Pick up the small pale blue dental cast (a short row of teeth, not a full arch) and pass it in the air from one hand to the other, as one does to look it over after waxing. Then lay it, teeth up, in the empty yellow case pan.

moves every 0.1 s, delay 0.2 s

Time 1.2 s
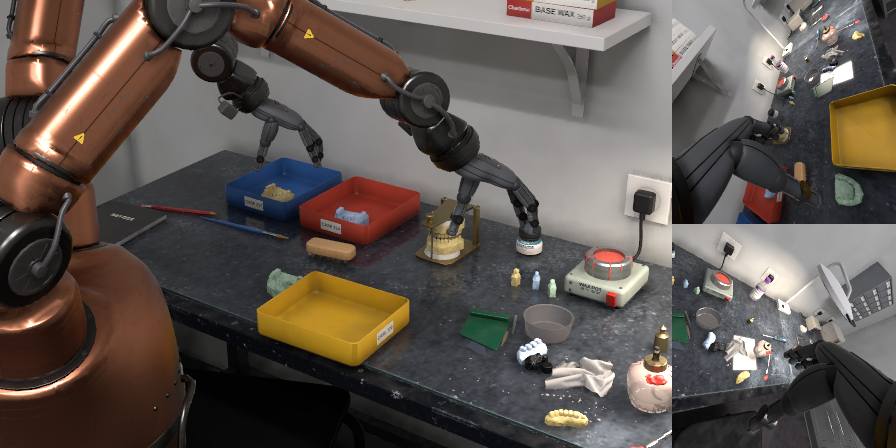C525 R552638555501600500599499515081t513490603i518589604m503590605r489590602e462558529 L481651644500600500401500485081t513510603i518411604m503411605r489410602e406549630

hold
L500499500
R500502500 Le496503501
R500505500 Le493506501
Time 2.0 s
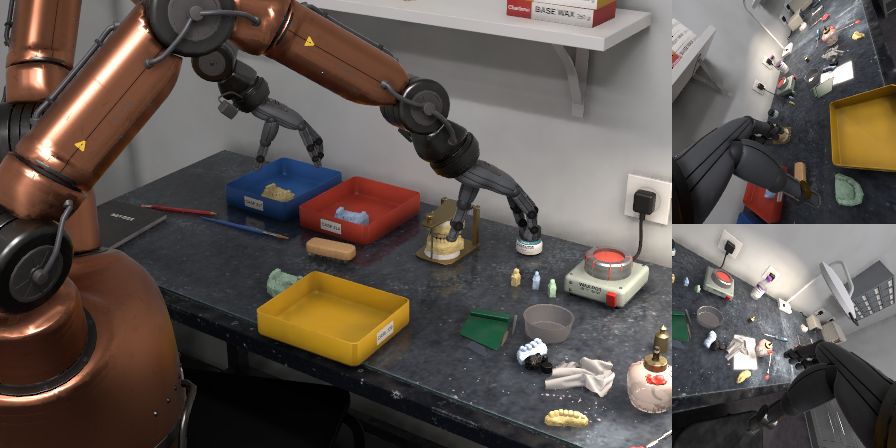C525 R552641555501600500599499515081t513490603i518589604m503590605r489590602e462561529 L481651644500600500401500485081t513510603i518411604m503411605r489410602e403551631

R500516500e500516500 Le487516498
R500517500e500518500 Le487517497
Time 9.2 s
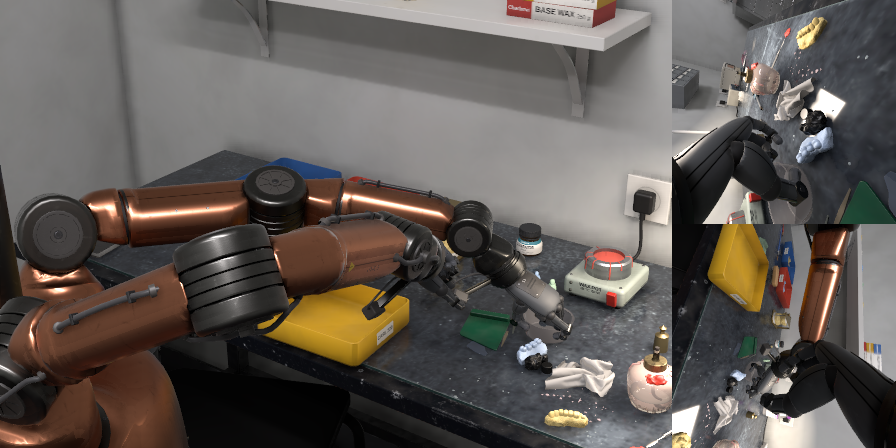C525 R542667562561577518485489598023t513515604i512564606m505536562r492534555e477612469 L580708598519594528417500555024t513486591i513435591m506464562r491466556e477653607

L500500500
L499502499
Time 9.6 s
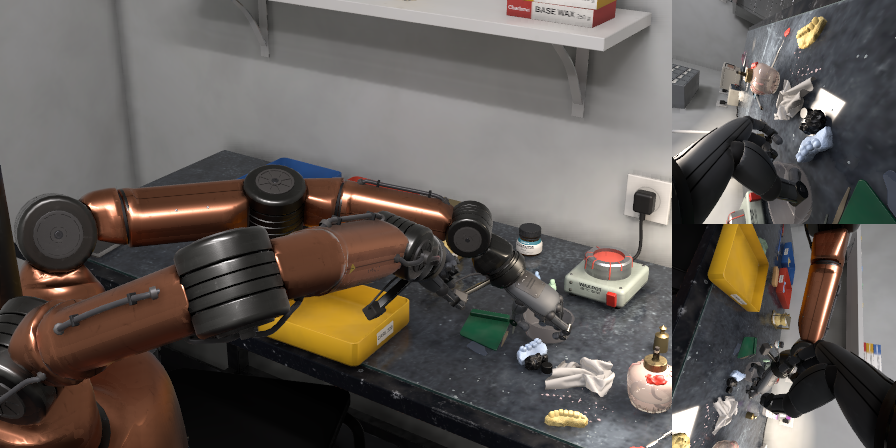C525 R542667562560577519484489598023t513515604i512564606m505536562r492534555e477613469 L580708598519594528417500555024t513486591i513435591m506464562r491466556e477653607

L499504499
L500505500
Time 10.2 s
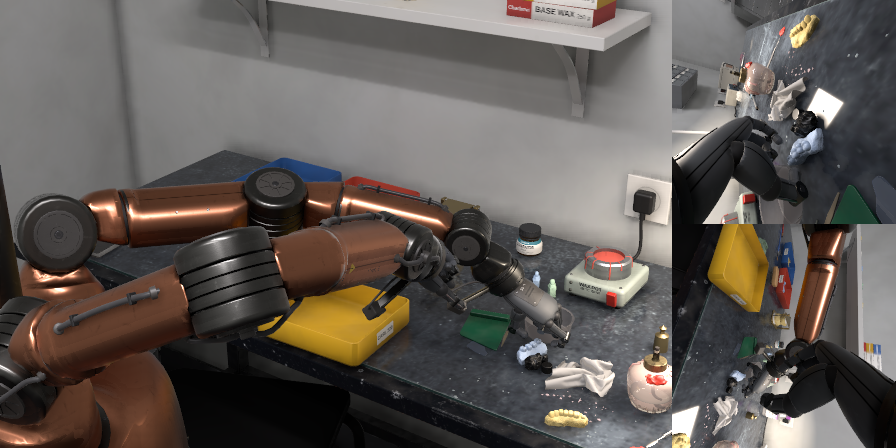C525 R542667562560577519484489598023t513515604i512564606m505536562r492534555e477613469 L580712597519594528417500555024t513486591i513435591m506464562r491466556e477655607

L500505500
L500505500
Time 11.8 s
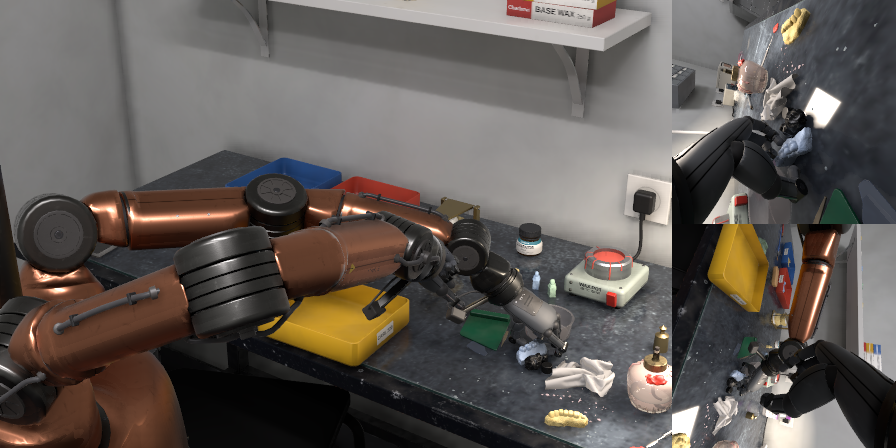C525 R542667562560577519484489598023t513515604i512564606m505536562r492534555e477613469 L580715597519594528417500555020t514483591i514439592m505463562r491466556e477657607

Lt500498500i500505500
Lt500497500i501505500
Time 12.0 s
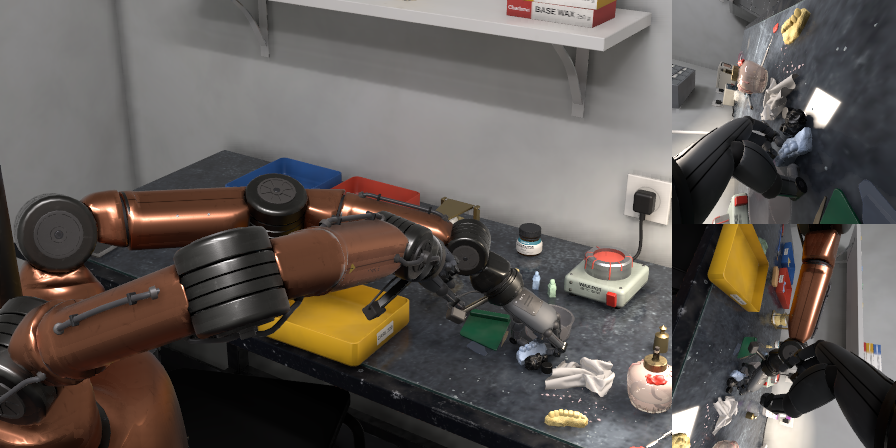C525 R542667562560577519484489598023t513515604i512564606m505536562r492534555e477613469 L580715597519594528417500555017t514482591i514441592m505463562r491466556e477657607

Lt500496500i501505500
Lt500496500i500505500
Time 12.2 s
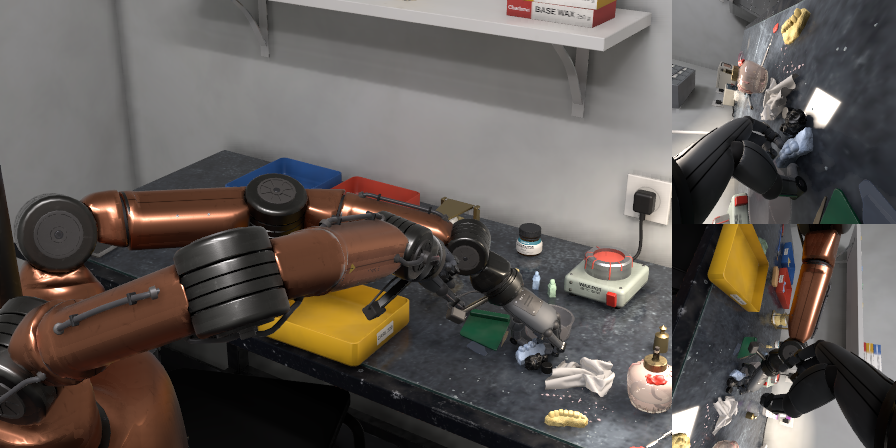C525 R542667562560577519484489598023t513515604i512564606m505536562r492534555e477613469 L580715597519594528417500555015t514481591i514444592m505463562r491466556e477657607

Lt500499499i500503499
L500500500t500494497i501507496m500500498r500500498
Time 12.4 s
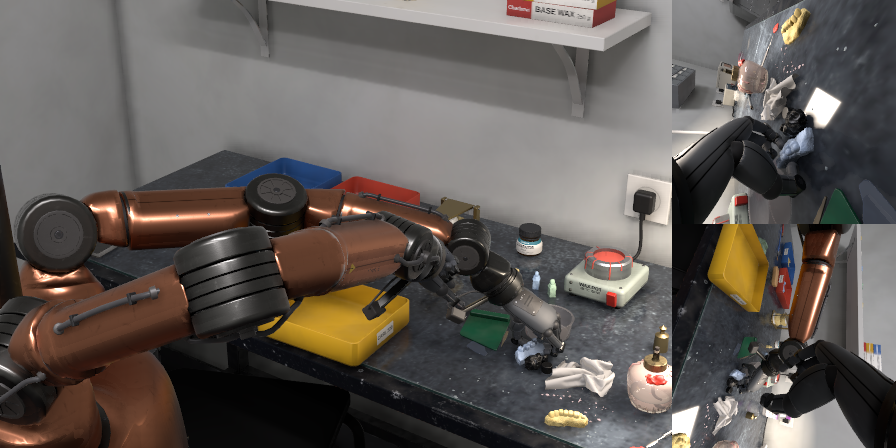C525 R542667562560577519484489598023t513515604i512564606m505536562r492534555e477613469 L580715597519594528417500555012t514479591i515446592m505463562r491466556e477657607

Lt501489495i502511493m500500497
Lt501488495r500500497
Lt501488495i502512494m500500497
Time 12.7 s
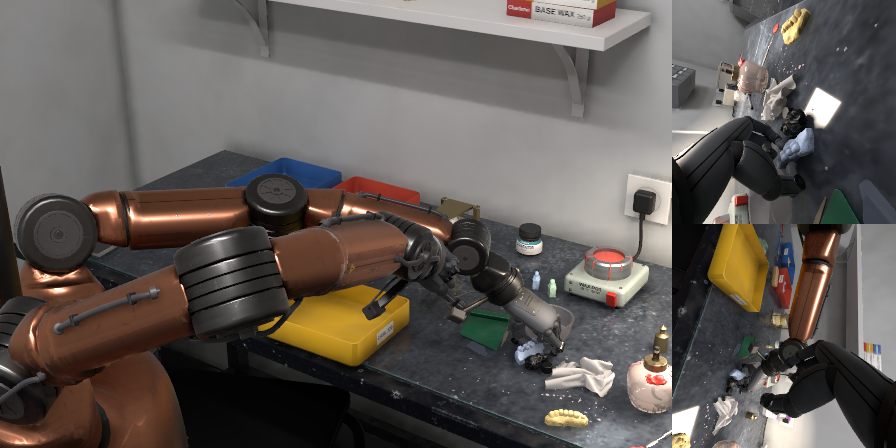C525 R542667562560577519484489598023t513515604i512564606m505536562r492534555e477613469 L580715597519594528417500555012t514479591i515446592m505463562r491466556e477657607

Lt501488496r500500498
Lm501500497r500500498
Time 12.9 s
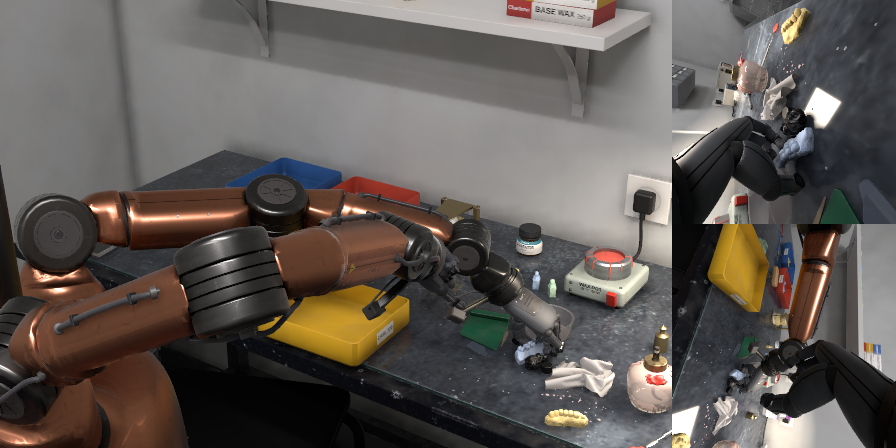C525 R542667562560577519484489598023t513515604i512564606m505536562r492534555e477613469 L580715597519594528417500555011t514478590i515447591m505463560r491466554e477657607

Lr500500498
R499500501 L500499500
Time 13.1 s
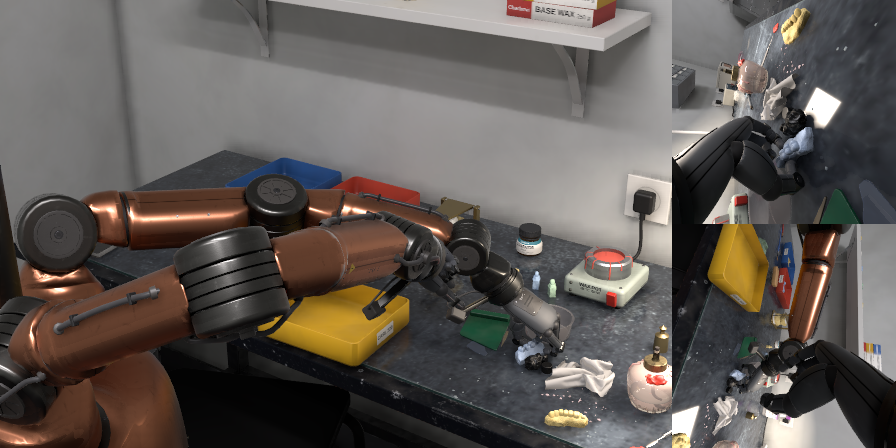C525 R542667562560577519484489598023t513515604i512564606m505536562r492534555e477613469 L580715597519594528417500555010t514478590i515446591m505463558r491466553e477657607

R498500504500499499500 L500495500m500500498r500500498
R496500508499497499500 L499490500
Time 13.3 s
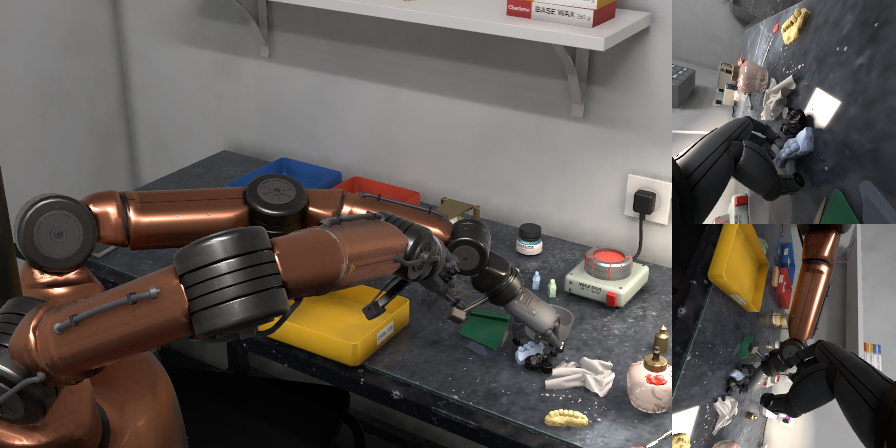C525 R542667562560577519484489598023t513515604i512564606m505536562r492534555e477613469 L580715597519594528417500555010t514478591i515446591m506463557r491466551e477657607

R494501514499496498500 L497481500
R493502520499494497500 L495474501500500501500t501489495m500500498r500499498
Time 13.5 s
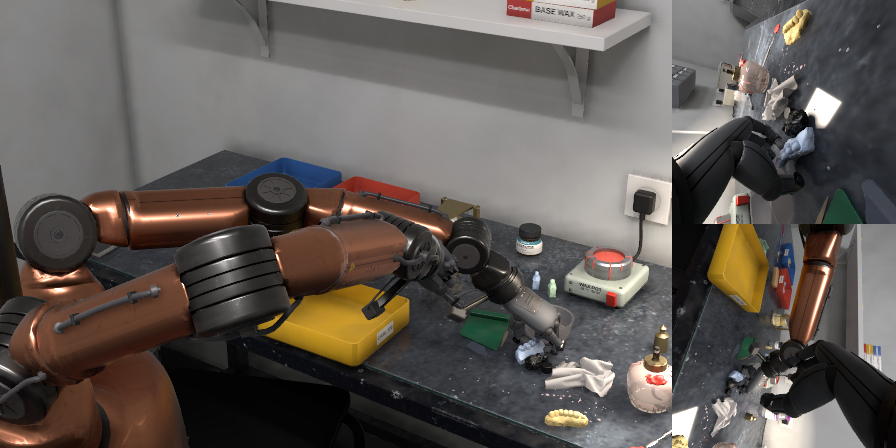C525 R541667563561577519483489598023t513515604i512564606m505536562r492534555e477613470 L580714597519594528417500555010t514477591i515446592m506463555r491466550e477656607

R492503524498493497500 L491467503497504504500
R493504525498493497500 L485464504495508508500
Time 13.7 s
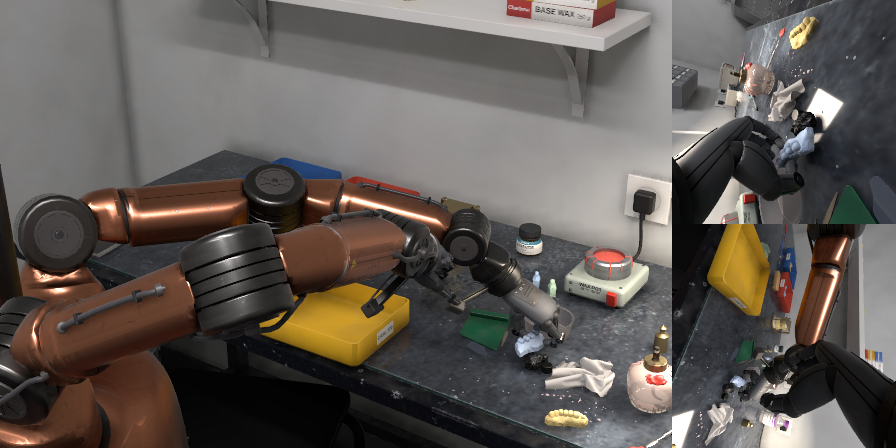C525 R540668567561576521480490597023t513515604i512564606m505536562r492534555e478613471 L579710597519594529417500555010t514477591i515446592m506463555r491466549e476653609

R494504526498493496500 L477466505493510510500
R496505526498493496500 L470470506492510511500m500499499r500499499
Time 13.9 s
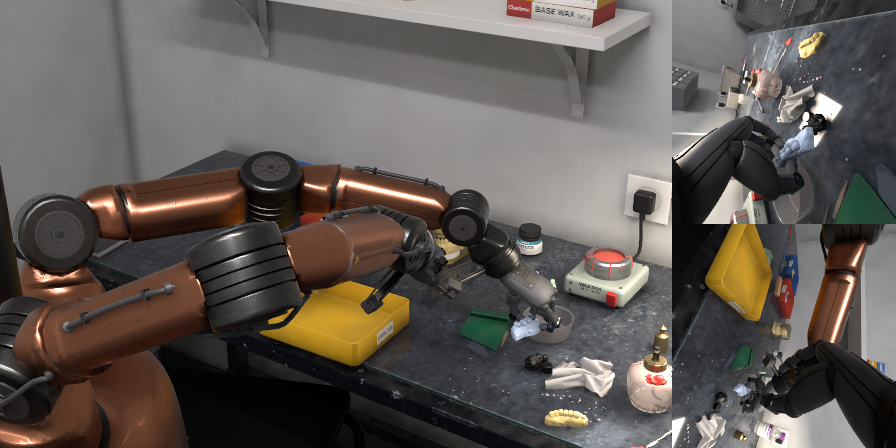C525 R539669572562575523474492596023t513515604i512564606m505536562r492534555e480614474 L577702598516595525419498559010t514477591i515446592m506463553r491465548e475649611

R497505526498493497500 L465478508492510511500
R498505525499493497500 L462486507493510511500
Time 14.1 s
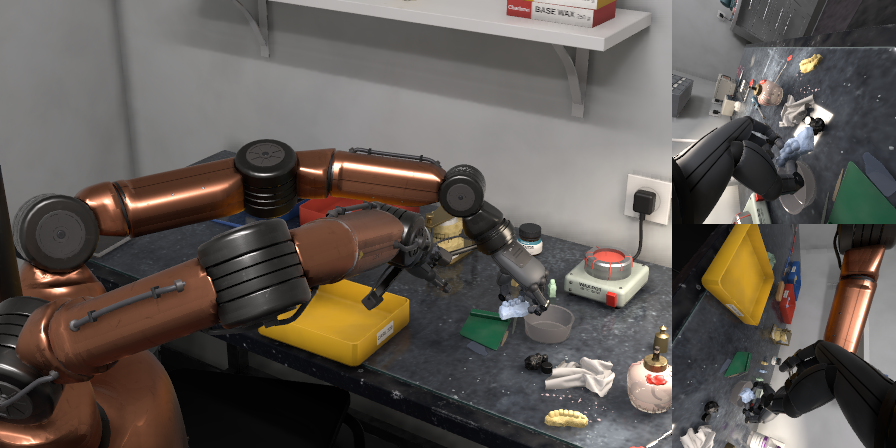C525 R538670578563574525469494595023t513515604i512564606m505536562r492534555e481615478 L571695599511598519424495565010t514477591i515446592m506463553r491465548e474645614

R499505525499493497500 L463494507494509509500e482497529
R500505522499493497500 L467498506495507507500
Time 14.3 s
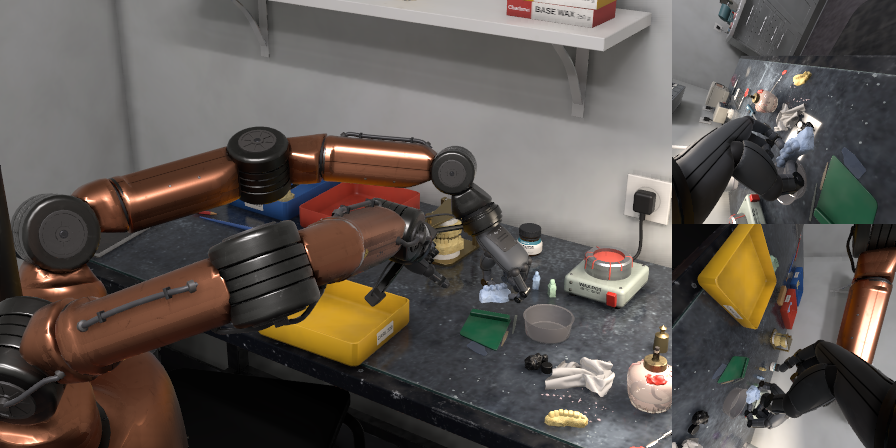C525 R537671584563573527464497593023t513515604i512564606m505536562r492534555e484617482 L564691600504599514429493570010t514477591i515446592m506462552r491464547e471642620

R500503517499495497500 L477501504
R501502510499497498500 L485501502
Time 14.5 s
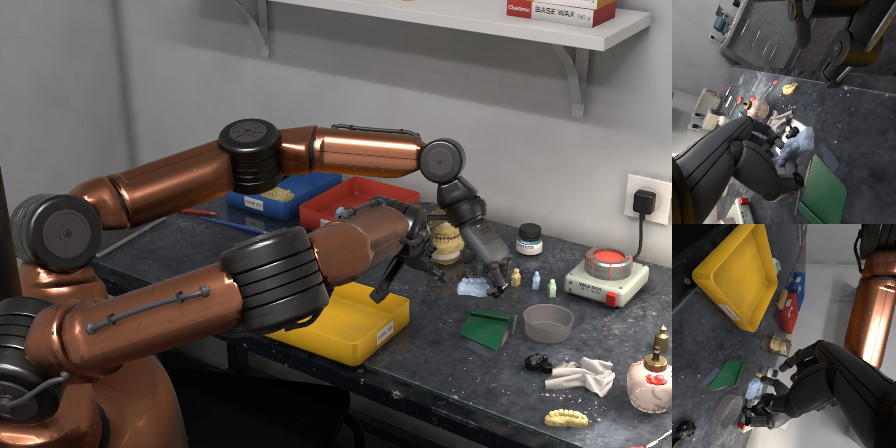C525 R537672589563572530459498591023t513515604i512564606m505536562r492534555e486621486 L556690602499600510434492575011t514477591i515446592m506462552r491464547e467641626

hold
R500500501 L498500500
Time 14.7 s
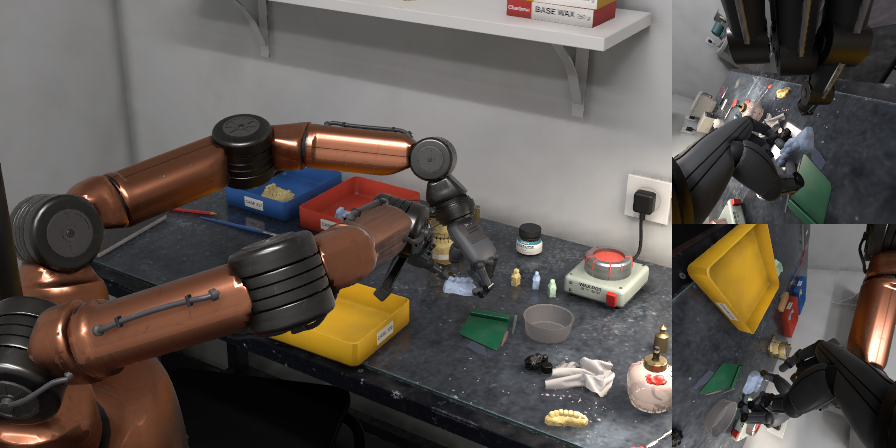C525 R537673592563571531456500590023t513515604i512564606m505536562r492534555e487623489 L551690602497600508436492576011t514477591i515446592m506462552r491464547e464640631

hold
hold
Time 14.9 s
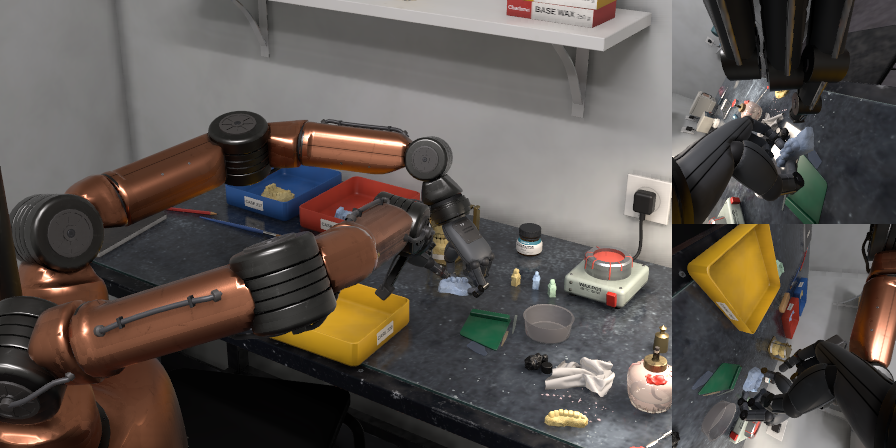C525 R538673593563571531455500589023t513515604i512564606m505536562r492534555e488624490 L550690603497600508436492576011t514477591i515446592m506462552r491464547e463640633

R499504503501500500500
R500510506501499499500
R502517509501499499500
